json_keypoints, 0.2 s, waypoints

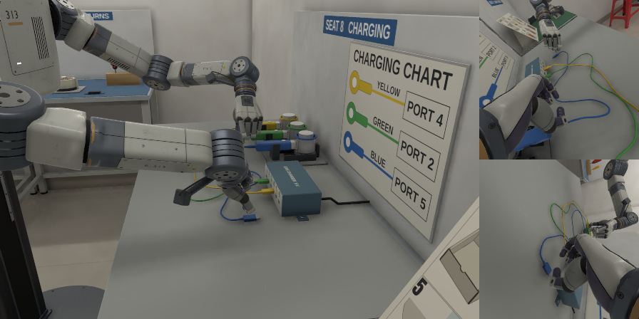R 641 -124 32, 44 28 -85, -51 86 2, 14, tips 17 26 107, 17 68 107, 6 44 74, -10 40 66, -21 39 60. L 595 165 72, -10 -9 -99, -29 96 -6, 10, tips 17 -29 106, 17 -65 108, 6 -44 74, -10 -40 66, -21 -39 60. Base. Camera 711 -848 435, -10 92 -38, 99 11 -1
{"right": {"points": [587.4, -157.6, 134.2, 649.6, -138.6, 31.9, 632.0, -108.9, 32.5], "thumb": [17.5, 26.1, 106.7], "index": [17.4, 67.5, 107.5], "middle": [6.0, 43.7, 74.4], "ring": [-9.9, 40.1, 66.0], "little": [-21.1, 39.0, 59.6]}, "left": {"points": [607.2, 176.3, 190.4, 591.0, 179.6, 70.6, 599.6, 150.7, 72.5], "thumb": [17.0, -29.0, 106.1], "index": [17.5, -64.8, 107.7], "middle": [6.3, -43.5, 74.1], "ring": [-9.6, -40.3, 65.8], "little": [-21.3, -39.2, 59.6]}, "base": [0.0, 0.0, 0.000]}

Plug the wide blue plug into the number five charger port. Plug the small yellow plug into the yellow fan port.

{"right": {"points": [586.0, -157.5, 121.7, 649.1, -146.2, 18.8, 635.2, -114.6, 19.5], "thumb": [17.4, 25.7, 106.7], "index": [17.7, 67.7, 108.0], "middle": [6.0, 43.7, 74.6], "ring": [-9.9, 40.0, 65.8], "little": [-20.9, 39.0, 59.7]}, "left": {"points": [607.0, 176.3, 190.5, 590.8, 179.5, 70.8, 599.3, 150.9, 72.6], "thumb": [16.7, -29.6, 106.8], "index": [17.7, -64.2, 107.6], "middle": [6.3, -43.1, 73.7], "ring": [-9.6, -40.2, 65.6], "little": [-21.1, -39.0, 59.0]}, "base": [0.1, 0.0, 0.000]}
